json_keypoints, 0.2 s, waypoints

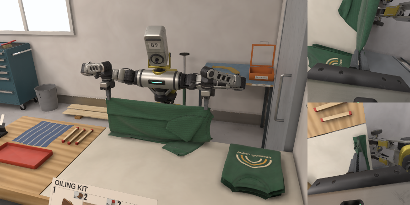R 301 -263 1063, 0 0 -100, -100 0 0, 4. L 294 357 1063, -1 0 -100, -100 0 1, 5. Base. Camera 1726 554 1729, -86 -31 -40, -32 95 -4
{"right": {"points": [300.9, -263.0, 1182.6, 312.4, -263.3, 1062.6, 288.9, -263.4, 1062.6]}, "left": {"points": [294.9, 357.2, 1182.6, 282.0, 357.0, 1062.7, 306.6, 357.0, 1062.5]}, "base": [0.0, 0.0, 0.000]}

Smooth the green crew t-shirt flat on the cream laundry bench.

{"right": {"points": [291.4, -263.4, 1185.0, 301.5, -263.7, 1065.0, 280.1, -263.8, 1065.1]}, "left": {"points": [285.0, 357.7, 1185.0, 270.8, 357.5, 1065.1, 297.1, 357.5, 1064.9]}}
